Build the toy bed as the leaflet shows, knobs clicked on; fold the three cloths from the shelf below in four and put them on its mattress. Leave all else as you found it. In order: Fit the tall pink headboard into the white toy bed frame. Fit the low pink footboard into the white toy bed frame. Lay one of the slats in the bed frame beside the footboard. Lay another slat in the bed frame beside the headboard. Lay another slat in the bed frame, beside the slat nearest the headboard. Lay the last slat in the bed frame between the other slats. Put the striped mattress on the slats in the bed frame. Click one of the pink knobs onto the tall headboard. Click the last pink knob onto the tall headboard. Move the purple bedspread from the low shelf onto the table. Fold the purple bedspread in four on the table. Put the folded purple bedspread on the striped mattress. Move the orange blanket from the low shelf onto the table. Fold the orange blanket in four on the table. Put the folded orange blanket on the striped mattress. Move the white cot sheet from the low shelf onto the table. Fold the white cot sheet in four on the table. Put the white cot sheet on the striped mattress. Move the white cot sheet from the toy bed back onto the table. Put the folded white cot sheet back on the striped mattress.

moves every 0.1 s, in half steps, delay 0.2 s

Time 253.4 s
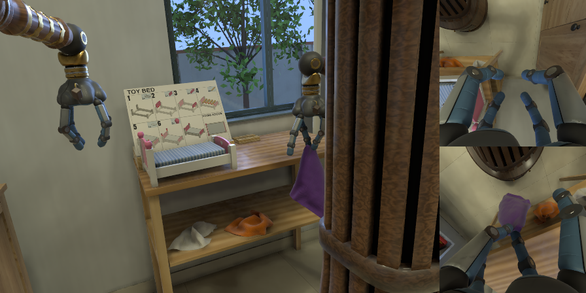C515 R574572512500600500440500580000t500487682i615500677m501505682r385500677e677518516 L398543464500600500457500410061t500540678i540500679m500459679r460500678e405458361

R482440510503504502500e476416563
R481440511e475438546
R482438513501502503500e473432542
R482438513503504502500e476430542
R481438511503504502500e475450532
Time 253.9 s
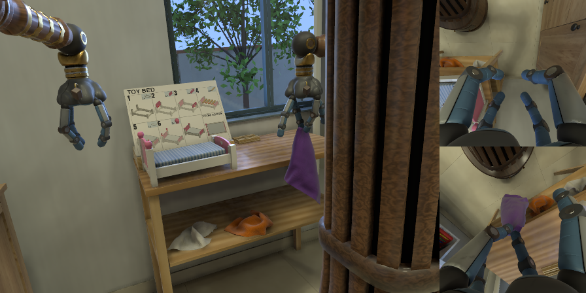C515 R568555515499600503445497583000t500488682i615500677m501505682r385500677e670497534 L398543464500600500457500410061t500540678i540500679m500459679r460500678e405458361

R481438511503504502500e475462524
R481438514503504502500t500526484m499467479e476432530
R480440513t500528482m499464476e478424531
R480440513502502501500e478440524
R480442516503504502500t500526484m499467479
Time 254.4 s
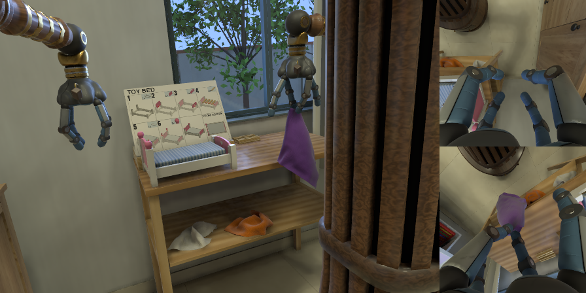C515 R562538519498600507448493585000t500487682i615500677m501505682r385500677e664479543 L398543464500600500457500410061t500540678i540500679m500459679r460500678e405458361

R479446522503504502500t500525485m499469481
R477450525503504502500t500526484m499467479
R474454529t500525485m499470481
R474458533503500502500t500519490i499500500m499479489r501500501
R472462539504500500500t500517491m499482491
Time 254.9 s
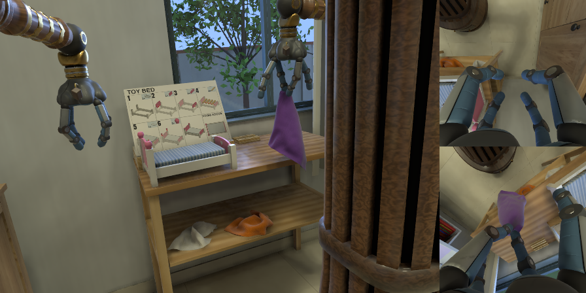C515 R555523525496599509451490587000t500487682i615500677m501505681r385500677e657467548 L398543464500600500457500410061t500540678i540500679m500459679r460500678e405458361

R471466541504500500500
R469468544505500503500i501500500e474474507
R468470546505500503500r499500499e474474507
R468470546e471478508
R468470546503500502500e470482507
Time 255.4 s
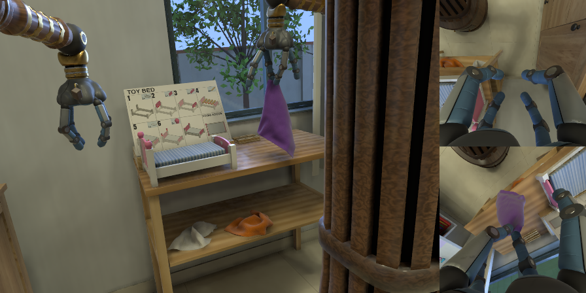C515 R547514535496599512451487586000t500488682i615500677m501506682r386500678e650460551 L398543464500600500457500410061t500540678i540500679m500459679r460500678e405457361

R468468546505500503500e472482506
R470470547505500503500e471480505
R468472546506500502500t500519489m499477487e470482507
R468470546506500502500t500517491m499480490e471478505
R474474540505500503500t500518490m499479488
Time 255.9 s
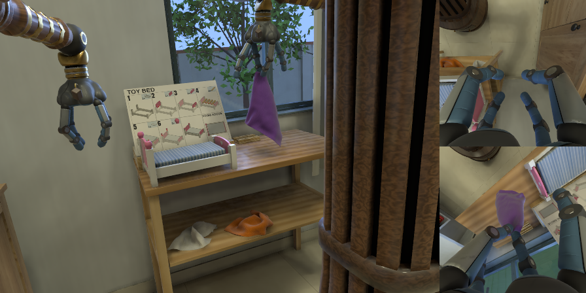C515 R537505550495599515451484586000t500488682i615500677m501506682r385500677e643455553 L398543464500600500457500410061t500540678i540500679m500459679r460500678e405458360

R480478532t500520488m499476486
R485482524t500519489m499479488
R490488515t500517490m499482490
R497494508
R502498501503500502500
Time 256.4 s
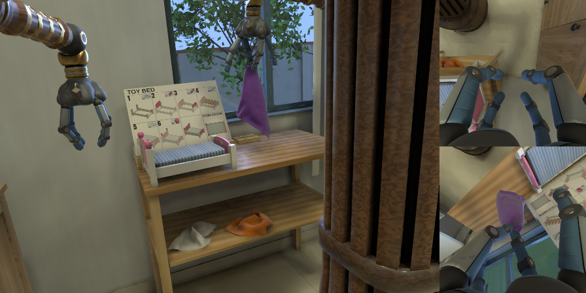C515 R530499560494598518451482585000t500487682i615500677m501505681r385500677e637450554 L398543464500600500457500410061t500540678i540500679m500459679r460500678e405458360

hold
hold
hold
R503498499
hold
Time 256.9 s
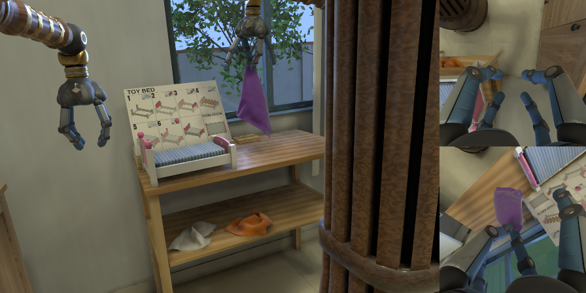C515 R529499561493598519451480585000t500487682i615500677m501504681r385500677e637450554 L398543464500600500457500410061t500540678i540500679m500459679r460500678e405458360

R506496499
hold
hold
hold
hold
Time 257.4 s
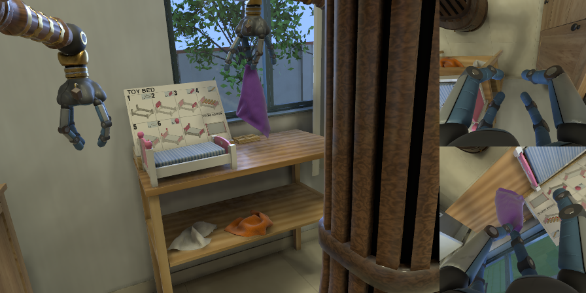C515 R529499561493598519451480585000t500487682i615500677m501504681r385500677e637450554 L398543464500600500457500410061t500540678i540500679m500459679r460500678e405458360

hold
hold
hold
hold
hold
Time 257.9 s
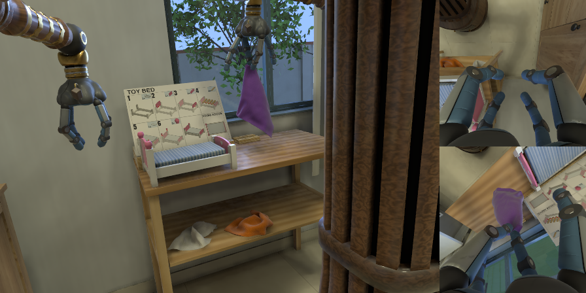C515 R529499561493598519451480585000t500487682i615500677m501504681r385500677e637450554 L398543464500600500457500410061t500540678i540500679m500459679r460500678e405458360

hold
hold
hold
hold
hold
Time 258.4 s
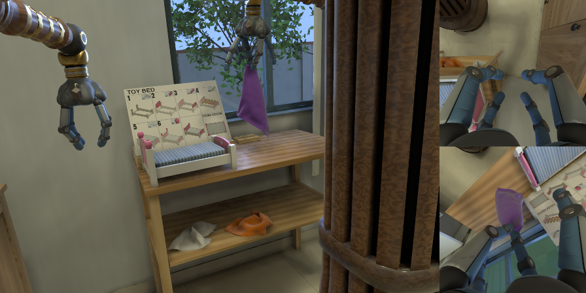C515 R529499561493598519451480585000t500487682i615500677m501504681r385500677e637450554 L398543464500600500457500410061t500540678i540500679m500459679r460500678e405458360

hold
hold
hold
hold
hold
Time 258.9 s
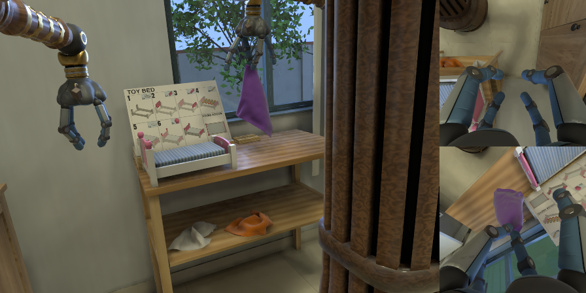C515 R529499561493598519451480585000t500487682i615500677m501504681r385500677e637450554 L398543464500600500457500410061t500540678i540500679m500459679r460500678e405458360

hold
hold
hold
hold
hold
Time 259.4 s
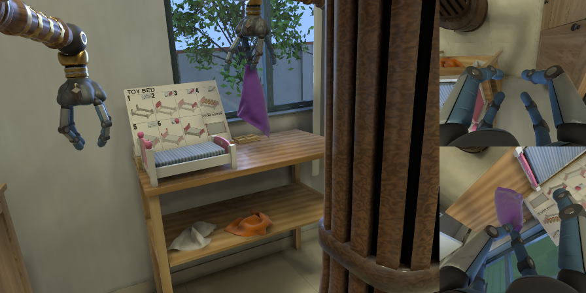C515 R529499561493598519451480585000t500487682i615500677m501504681r385500677e637450554 L398543464500600500457500410061t500540678i540500679m500459679r460500678e405458360

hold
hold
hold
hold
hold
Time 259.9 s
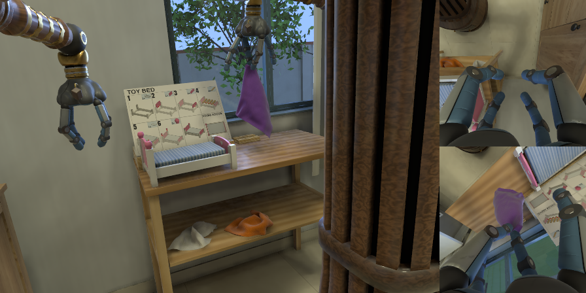C515 R529499561493598519451480585000t500487682i615500677m501504681r385500677e637450554 L398543464500600500457500410061t500540678i540500679m500459679r460500678e405458360

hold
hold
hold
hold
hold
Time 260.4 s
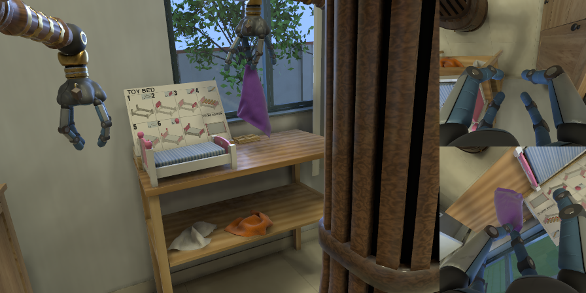C515 R529499561493598519451480585000t500487682i615500677m501504681r385500677e637450554 L398543464500600500457500410061t500540678i540500679m500459679r460500678e405458360

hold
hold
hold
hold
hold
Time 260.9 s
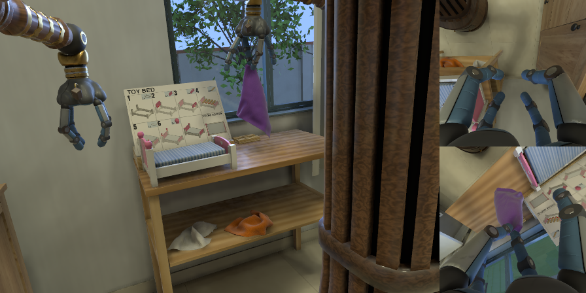C515 R529499561493598519451480585000t500487682i615500677m501504681r385500677e637450554 L398543464500600500457500410061t500540678i540500679m500459679r460500678e405458360

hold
R501500498498496499500 L506498502
R501500498499494497500 L510498504
R500500500501490498500 L512496508
R500500500501486498500 L515496510
R500500500499482497500t500519490m499481490 L521496511
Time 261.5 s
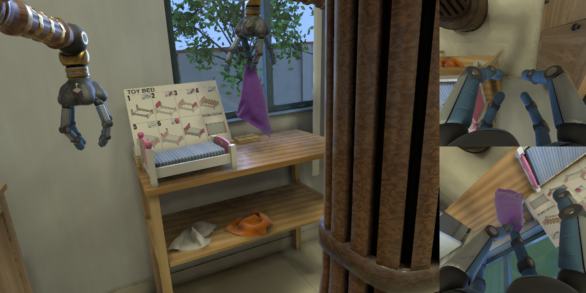C515 R529499561493598518450481584000t500487682i615500677m501504681r385500677e636450554 L398543464500600500457500410061t500540678i540500679m500459679r460500678e405458361

R498500499499478497500 L522496514
R496500500499476497500e490494501 L524496515
R496500500500478496500t500521488m499477487 L524498515
R497500498502478497500t500523487m499474485 L522498514
R497500498501476498500t500525485m499471482 L524496515
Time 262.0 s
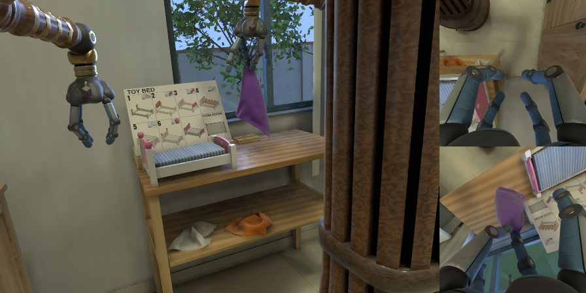C515 R528499561493598517434483573000t500487682i615500677m501505681r385500677e636450554 L403542468500600500457500410061t500540678i540500679m500459679r460500678e404458364

R498500499499476497500t500527483m499468479 L524494515
R497500501499478497500t500529482m499465476 L524496515
R496500500499478497500m499464476 L524498515e493498522
R496500500500478496500 L523496517
R498500499502478497500e490496501 L521496516
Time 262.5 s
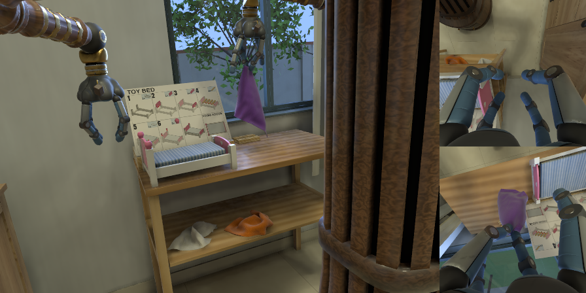C515 R526500561493599516419485557000t500488682i615500677m501505682r385500677e634450554 L409542472500600500457500410061t500540678i540500679m500459679r460500678e402459369

R498500499501478498500 L522496514
R498500499499476497500 L525496513
R498502499500476496500 L525496516
R497500501500478496500 L523496517
R496500500499478497500 L522498514
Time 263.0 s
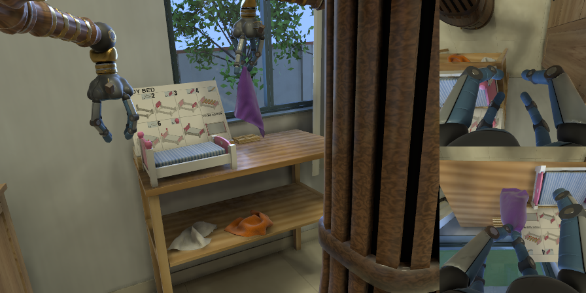C515 R525500561493599514409487540000t500488682i615500677m501505682r385500677e633450554 L414542477500600500457500409061t500540678i540500679m500459679r460500678e401458374

R496500500499478497500e490498501 L524496515
R497500498499478497500 L524496515
R498500499502478497500 L522496514
R498502499502476497500 L524498515
R496500500499476497500 L524496515
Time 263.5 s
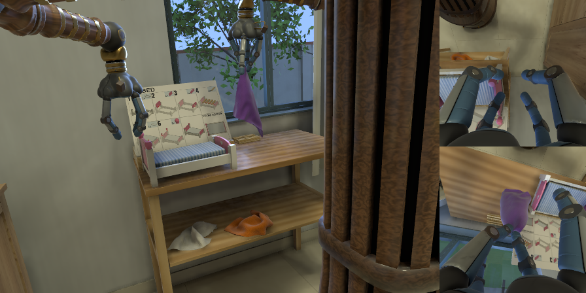C515 R523501561493599512402491519000t500488682i615500677m501505682r385500677e631449554 L420541481500600500457500410061t500540678i540500679m500459679r460500678e400459380

R496500500499478497500 L524496515
R497500501500478496500 L524496515
R498500499500478496500e486494500 L524496515
R497500498499478497500 L524496515e497494531
R497500498501476498500 L524498515e497494531
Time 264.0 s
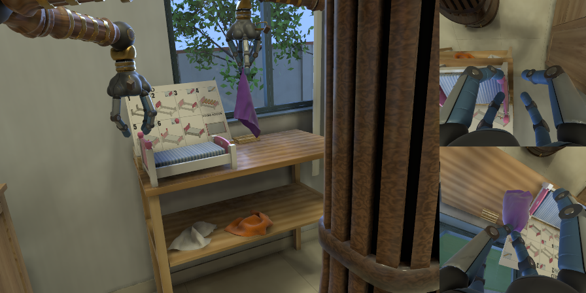C515 R521502562495599511400495494000t500488682i615500677m501505682r385500677e628449554 L426541486500600500457500410061t500540678i540500679m500459679r460500678e399460386

R497500501501476498500 L522496514e499504528
R497500501500478496500 L524496515e499506528
R497500498500478496500 L524498515
R498504499499478497500 L522498514
R505508503499480497500 L524496515
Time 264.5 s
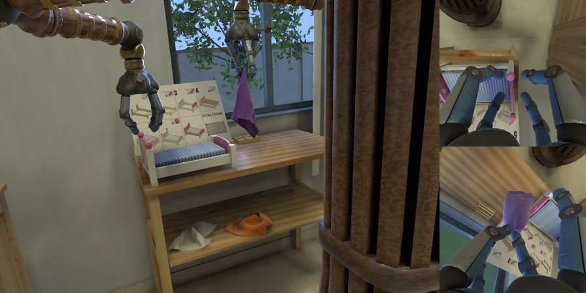C515 R520502562496599510404499472000t500488682i615500677m502505682r385500677e626448554 L432540491500600500457500410061t500540678i540500679m500459679r460500678e399459392

R514518504498484496500 L524498515
R527530510495492497500 L524498515
R537540512494498498500t500525484m498468479e529526499 L524498515500502500500
R544546514496502500500t500519489i499500500m498477487r501500501e534524498 L525498513500504500500
R547546516496502500500t500517491m498482490 L525498513500508500500
